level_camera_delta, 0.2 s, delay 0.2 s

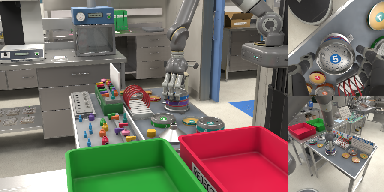R 152 456 1489, 0 100 0, -43 0 -90, 119, tips 0 -72 176, 30 65 178, 0 70 178, -30 64 179. Base. Camera 539, 0 30 95, 100 1 0

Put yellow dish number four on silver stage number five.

R501494501t500500500i500505500m500501500r500505500 B500500500
